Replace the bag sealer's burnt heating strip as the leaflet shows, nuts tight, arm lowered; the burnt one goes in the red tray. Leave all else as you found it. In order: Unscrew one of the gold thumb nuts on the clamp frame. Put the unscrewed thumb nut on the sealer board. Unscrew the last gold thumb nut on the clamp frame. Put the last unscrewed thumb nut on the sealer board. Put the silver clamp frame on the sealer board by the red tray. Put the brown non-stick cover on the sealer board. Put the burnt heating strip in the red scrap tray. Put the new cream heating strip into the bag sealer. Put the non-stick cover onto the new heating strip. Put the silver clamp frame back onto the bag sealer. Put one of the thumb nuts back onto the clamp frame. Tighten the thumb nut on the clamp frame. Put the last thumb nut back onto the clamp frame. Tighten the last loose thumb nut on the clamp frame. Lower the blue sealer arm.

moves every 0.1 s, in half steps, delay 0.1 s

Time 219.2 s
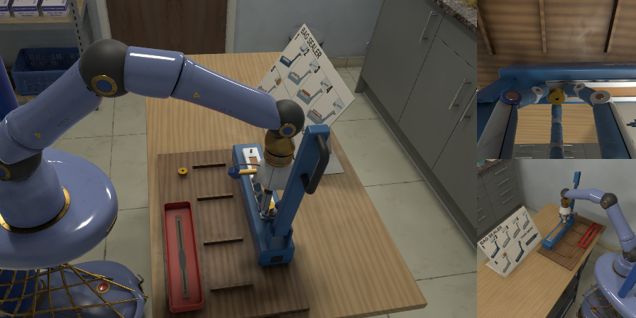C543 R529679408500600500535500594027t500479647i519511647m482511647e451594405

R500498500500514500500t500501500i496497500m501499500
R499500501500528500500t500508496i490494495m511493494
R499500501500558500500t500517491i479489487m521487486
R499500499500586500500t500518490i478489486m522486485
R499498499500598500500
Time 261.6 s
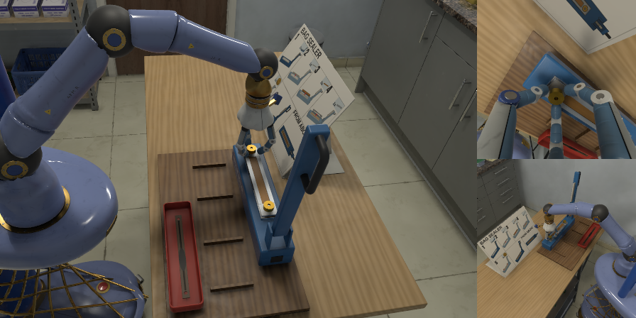C543 R520679457500600500544499410030t500477646i520511646m479511646e445593436

R499500499501390501500
R500500500501390501500t500499500
R500500500501390501500
R500500500500390500500
R500498500501390499500
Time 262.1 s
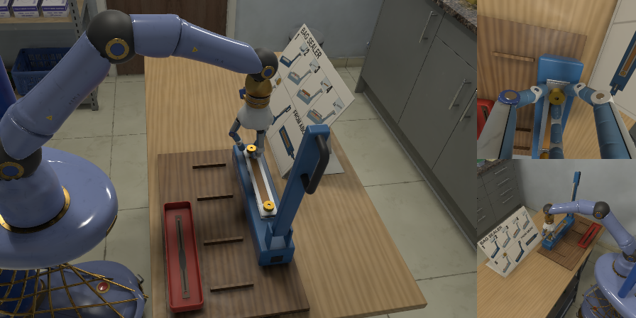C543 R520679457500600500600500493031t500476647i520511646m479511646e447592429

R500498500501392501500
R500500500501392501500
R500500500500390500500
R500500500500390500500
R500500500500390500500
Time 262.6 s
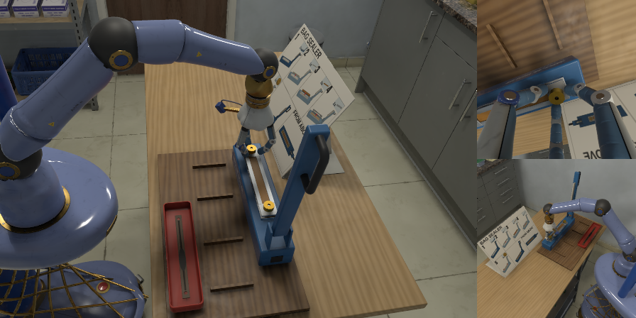C543 R520679457500600500556500583031t500476646i520511646m479511646e450593423

R500500500500390500500
R499500501501390501500
R499500501501390501500
R500498500501390499500
R500498500501390499500
